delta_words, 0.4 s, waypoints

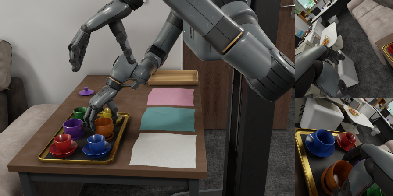R -181 529 1052, -2 100 3, -87 0 -50, 65, tips 17 5 124, 27 86 125, 6 87 125, -14 42 56. L -103 196 701, 0 100 0, 100 0 9, 96, tips 17 13 122, 29 -106 123, 6 -107 125, -18 -107 121. Base. Camera 584, -2 38 92, 100 4 0

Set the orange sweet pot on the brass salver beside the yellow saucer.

R down 8 tipaway 0 close 15t501513500i499493500m500494500r500500500 L right 0 B500500500
